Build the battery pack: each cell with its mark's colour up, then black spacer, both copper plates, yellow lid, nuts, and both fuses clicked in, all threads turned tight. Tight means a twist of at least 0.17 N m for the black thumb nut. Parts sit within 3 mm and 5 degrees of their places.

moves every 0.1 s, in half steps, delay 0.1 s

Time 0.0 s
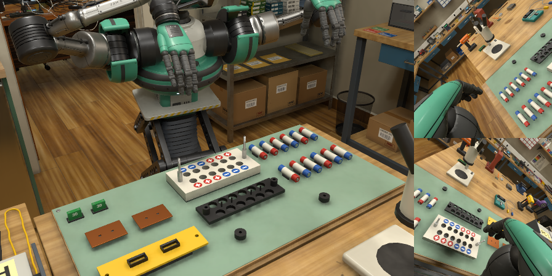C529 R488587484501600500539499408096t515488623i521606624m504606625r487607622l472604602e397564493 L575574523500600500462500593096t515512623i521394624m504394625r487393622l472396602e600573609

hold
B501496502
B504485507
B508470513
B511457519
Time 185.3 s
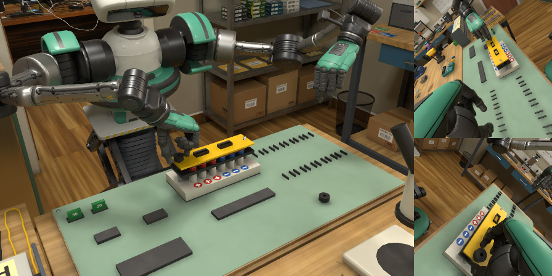C529 R485619449501600500562500579018t515524625i515570626m506543574r490540566l479539559e395581446 L575602487500600500574500567011t515471624i516435626m506457574r490460566l478461560e565597565

R500502500500392500500e605498505
R500502500499392502500
R500498500499412502500e583484517
R499500502499454502500
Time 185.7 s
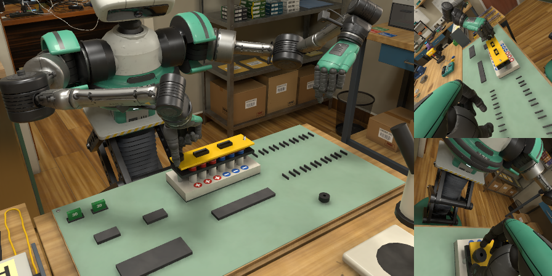C529 R485620449501600501489500599018t515524625i515570626m506543574r490540566l479539559e414580448 L576602487500600500574500567011t515471624i516435626m506457574r490460566l478461560e565597565

hold
hold
hold
hold
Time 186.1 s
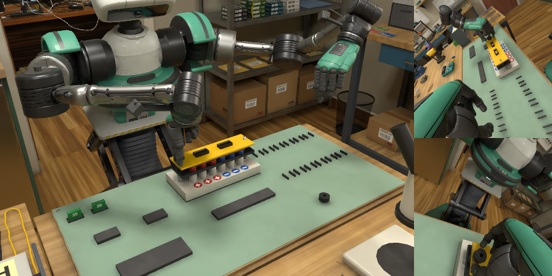C529 R485620449501600500478500597018t515524625i515570626m506543574r490540566l479539559e416579448 L575602487500600500574500567011t515471624i516435626m506457574r490460566l478461560e565597565

Rt500503500i500497500
R500498500498502499500t500506500i500494500
R500498500498504499500
R500500500500506500500t500505500i500494500
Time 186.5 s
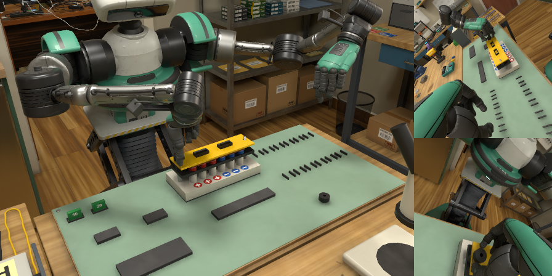C529 R485620449501600499478501598013t516527625i516567626m506543574r490540566l479539559e415579448 L576602487500600500574500567011t515471624i516435626m506457574r490460566l478461560e565597565

R500500500500508500500t499500500i500494500
R500500500500510500500t500501500i500498500
R500500500500520500500t500507498i500493498m500500499
R500500500500534500500t501514496i502488495m500500497r500500497l500500498
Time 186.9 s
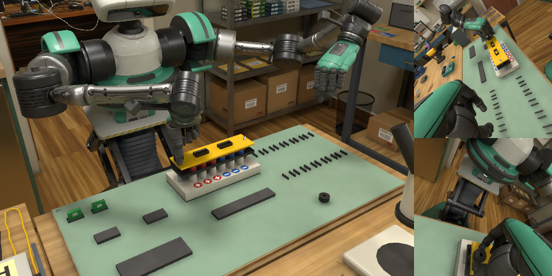C529 R485620449501600499485501599011t515528625i515564626m506543574r490540566l479539559e413580448 L575602487500600500574500567011t515471624i516435626m506457574r490460566l478461560e565597565

R500500500500562500500t502517495i503484494
R500500500500588500500m500500497r500500497l501500497e418496490
R498498499500600500500t502516495i502484495m500500497r500500497
R498498499501602498500m500500497l501501497
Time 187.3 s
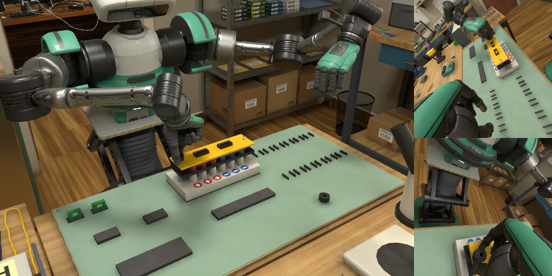C529 R486620449500600499535501594008t515530624i516563625m507544571r491540562l479539557e399579446 L576602487500600500574500567011t515471624i516435626m506457574r490460566l478461560e565597565

R500498500501604498500m500500497r500500497e406484509
R500498500501604498500
R500498500500604500500m500500497r499500497l500500498e428462520
R499498502500604500500
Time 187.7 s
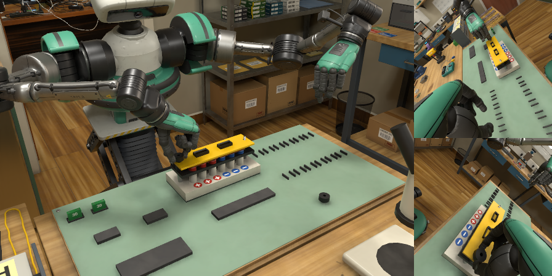C529 R486620449500600500589500545008t515530624i516563625m507544567r491540559l479540554e381575449 L575602487500600500574500567011t515471624i516435626m506457574r490460566l478461560e565597565

R499498502499600497500m500500497r500501498l500500498
R500498500499596497500
R502498501500596500500e508450515
R502498501500596500500t503516496m500501498r499501499l500501499
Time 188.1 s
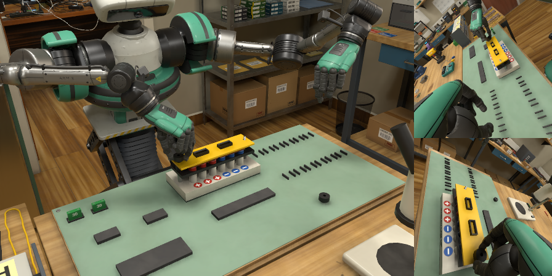C529 R485620449501600500597499476008t515530624i516563625m507544564r491541557l479540552e377565453 L575602487500600500574500567011t515471624i516435626m506457574r490460566l478461560e565597565

R502498501500598500500e548446511
R500498500499602502500
R500498500499604502500t504516495r500502499l500501499e588448512
R500498500499606502500
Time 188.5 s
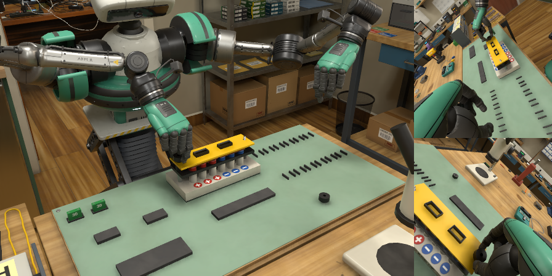C529 R485620449501600501558500418009t515530624i515563626m507545563r490541556l478541551e389555455 L575602487500600500574500567011t515471624i516435626m506457574r490460566l478461560e565597565

R500498500499606502500e606464520
R502500501499606502500
R502498501501606503500e603486522
R500498500501606503500
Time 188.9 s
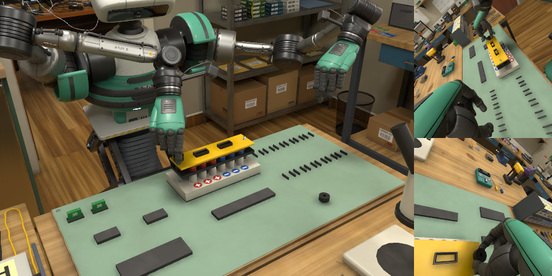C529 R485620449502600500485500401009t515530624i515563625m507545562r490543556l478542550e409550458 L575602487500600500574500567011t515471624i516435626m506457574r490460566l478461560e565597565

R500500500501606503500
R500500500501606503500e575518515
R500500500501604503500
R500500500501604503500e558510522
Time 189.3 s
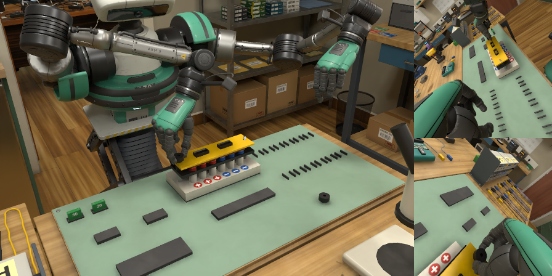C529 R485620449502600499421501439009t515529624i515562625m507545562r490543556l478542550e424553461 L576602487500600500574500567011t515471624i516435626m506457574r490460566l478461560e565597565

R502498501501578503500
R502498501502538501500
hold
hold
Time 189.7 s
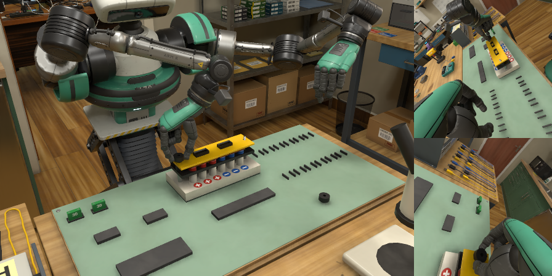C529 R485620449501600499402501479009t514530624i515562625m507545562r490543556l478542550e429553463 L576602487500600500574500567011t515471624i516435626m506457574r490460566l478461560e565597565

Rt504515495i502485495
Rt502507498i501493498
R499498502502496501500t499500500i501500500
R499498502502492501500t500499500i500501500
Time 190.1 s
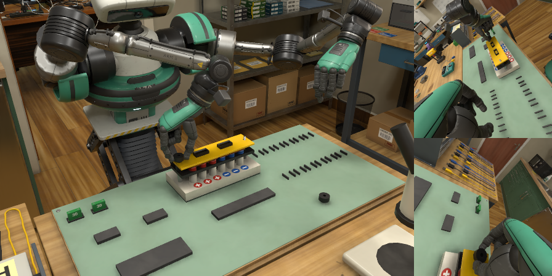C529 R485620449501600499402501479010t514529624i515563625m507545562r490543556l478542550e429553463 L576602487500600500574500567011t515471624i516435626m506457574r490460566l478461560e565597565

R502498501502482501500t500499500i500502500
R502500501502448501500t500498500i499502500e483482503
R499500502502412501500t500497500i500503500
R498498504500396500500t501496500i500505500m500499505r500499502l500499501
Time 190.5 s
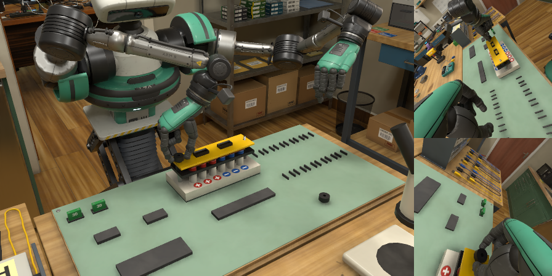C529 R485620449501600500412501453013t514527624i515566626m507545562r490543556l478542550e425550463 L576602487500600500574500567011t515471624i516435626m506457574r490460566l478461560e565597565

R499498502500392500500m500499506r500498506l501498505e433476491
R500498500500392500500m500500506r500499505l500498504
R500500500500392500500m499500506r500499503l501499506
R499498502501394498500m499500506r500498504e405504480
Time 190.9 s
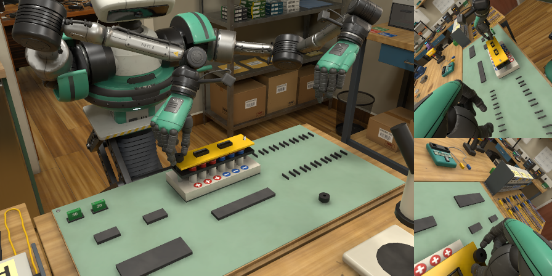C529 R485620449500600500471500404019t515524624i515570626m507544569r490541561l478540555e409547460 L576602487500600500574500567011t515471624i516435626m506457574r490460566l478461560e565597565

R499498502501394498500m500500502l501500504
R499498502500392500500m500500502r500499503l500500502e398528480
R500502500500392500500r500500502
R500500500501396498500
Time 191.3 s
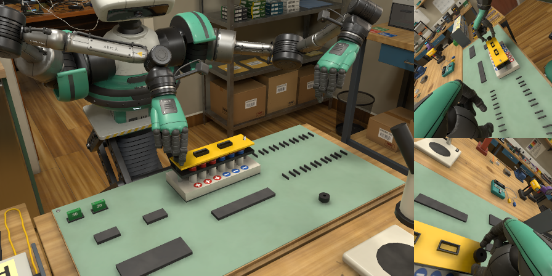C529 R485620450500600500548500412019t515523624i515571626m506543573r490539565l479539559e389553456 L575602487500600500574500567011t515471624i516435626m506457574r490460566l478461560e565597565

R498500499501398498500r500501501e428552488
R498500499501402498500
R499500497501408498500
R500500496503410499500
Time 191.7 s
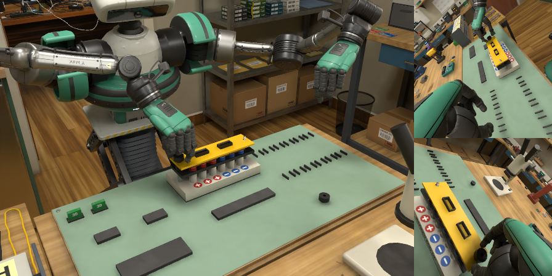C529 R485620450501600499594499467019t515523624i515571626m506543574r490540566l479539559e377563453 L575602487500600500574500567011t515471624i516435626m506457574r490460566l478461560e565597565

R501500498502410501500
R501500498502406501500
R500502500502398501500
R500502500503394499500
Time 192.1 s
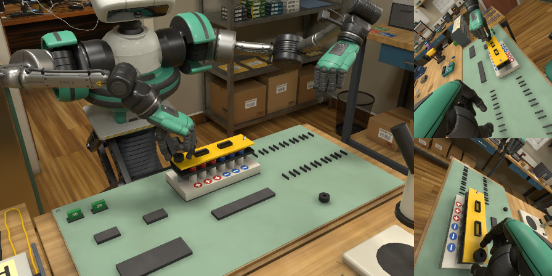C529 R485619449500600499595500532019t515523624i515571626m506543574r490540566l479539559e382574449 L575602487500600500574500567011t515471624i516435626m506457574r490460566l478461560e565597565

R500500500501392498500e578526483
R500500500500392500500
R499500502500390500500e600510496
R499500502499390502500
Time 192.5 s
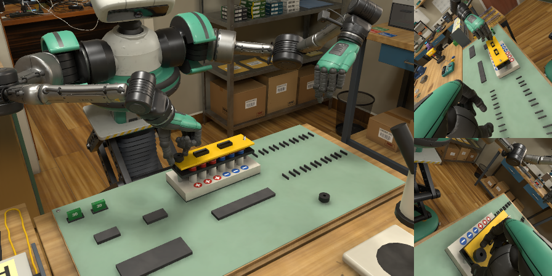C529 R485620449501600500545500589019t515523624i515571626m506543574r490540566l479539559e400579446 L575602487500600500574500567011t515471624i516435626m506457574r490460566l478461560e565597565

R500500500499392502500e603500513
R500500500499406502500
R500500500499444502500
hold
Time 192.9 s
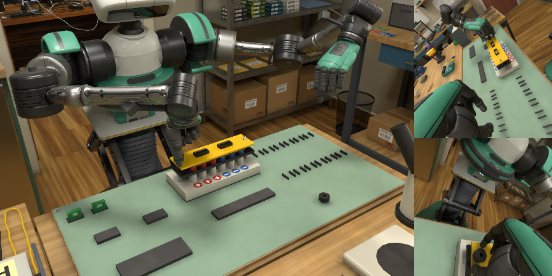C529 R485620450501600501476500597019t515523624i515571626m506543574r490540566l479539559e417579448 L576602487500600500574500567011t515471624i516435626m506457574r490460566l478461560e565597565

hold
R498500499497500501500
hold
Rt500504500i500495500
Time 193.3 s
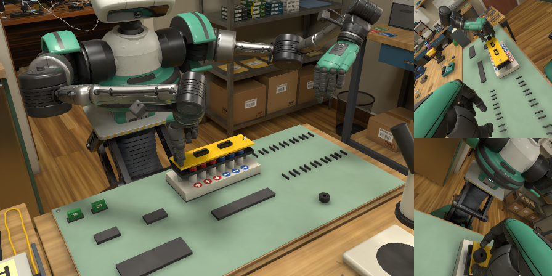C529 R485620449500600500472500596019t515523624i515571626m506543574r490540566l479539559e417579448 L575602487500600500574500567011t515471624i516435626m506457574r490460566l478461560e565597565

R500498500500502500500t500505500i500494500
R500500500500504500500i500494500
Rt500504500i500493500
R500500500500504500500t500504500i500493500
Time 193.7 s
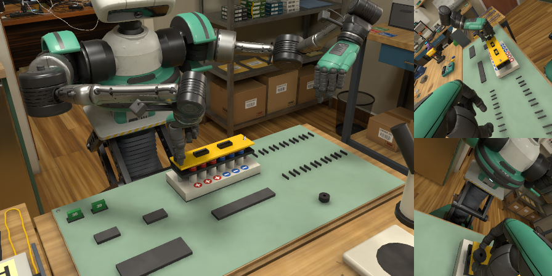C529 R485620449500600500474500597011t515528624i515565626m506543574r490540566l479539559e417579448 L575602487500600500574500567011t515471624i516435626m506457574r490460566l478461560e565597565

R500498500500508500500t500501500i500497499
R500500500500514500500t500506498i501491497m500500499r500500499
R500500500500522500500t501513496i502486495m500500497r500500497l501500497
R500500500498538499500t502516495i503484494e468494493
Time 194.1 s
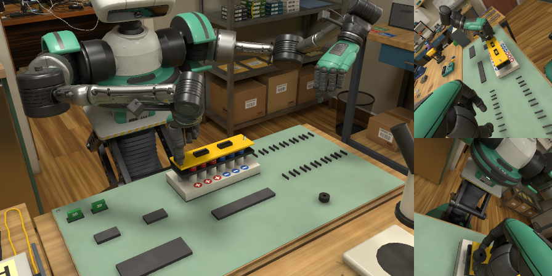C529 R485620449500600500481500598010t515529624i515563626m506544573r490540565l479539559e415580448 L575602487500600500574500567011t515471624i516435626m506457574r490460566l478461560e565597565

R500498500498568499500m500500497r500500497
R498498499500594500500i503483495m500500497r500500497l500500498e411494489
R498498499501604498500t502516496m500500497l500500498
R498498499501606498500m500500497r500500497l500501498e401486502
